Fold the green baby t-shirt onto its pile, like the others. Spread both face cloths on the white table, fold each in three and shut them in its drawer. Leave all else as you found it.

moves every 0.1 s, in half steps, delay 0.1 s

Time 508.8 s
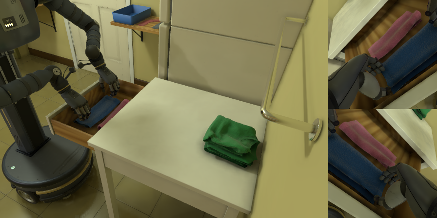C538 R407674458492600503594509466044t515517624i521576625m504576625r487577622l473579610e348616395 L429674505492600504416491553044t515483624i521424625m504424625r488423622l472421610e394617596

L500498500
hold
hold
R500490500500500498500 L500488500500500498500i500501500m500501500
R500478500 L502476498t500499500i500499500r500501500l500501500
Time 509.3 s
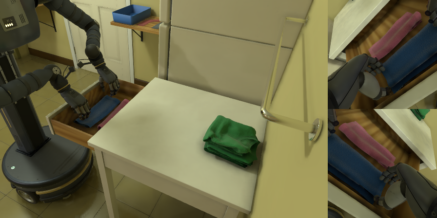C538 R407673458492600503594508466044t515517624i521576625m504576625r487577622l473579610e348615394 L429673505493600504415492553044t515483624i521424625m504424625r488423622l472421610e394617596

R500470500500500498500 L504470498498500498500t501495500i500502500
R500470500500500498500 L502470498498500498500t500498500i500502500m500502500r500502500l500502500
R500468500500500498500 L502468500t500496500r500502500
R502466500498500496500 L500466500500500496500t500499500i500502500m500503500r500503500l500502500
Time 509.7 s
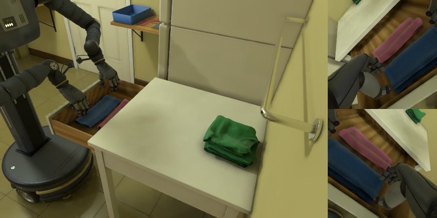C538 R407666458494600503594507466044t515517624i521576625m504576625r487577622l473579610e348614393 L430666505494600503415493553039t515480624i521426625m504426625r488425622l472423610e395616596

R502464500 L500466500498500496500t500497500m500501500l500502500
R502466500500500498500 L500466498498498496500t500492499i500504500m500502500r500503500l501503500
R502466498500500496500e510486493 L500466500498498494500t500499500i501500500m500501500e508488505
R502466496497500492500i500501500m500501500 L498466500495500490500t500495499i500503500m500503500r500503500l500503500
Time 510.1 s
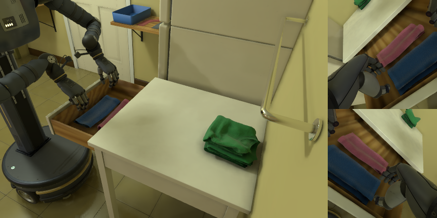C538 R407659458497600502594504466044t515517624i521576625m504576625r487577622l473579610e350612392 L430658505498600502415497552031t515474624i521428625m504428625r488428622l473426610e396614597

R501464492495500490500 L492466503491498487500t500502500m500503500
R499462488495500488500t500499500 L486466503488498481500t500497500m500501500r500503500l500504500
R499462482495500486500 L480468506488498479500t500500501i500502500m500503500
R498464476495500484500r500501500l500501500 L476468506486498477500t500499500i500501500m500501500r500504500l500504500
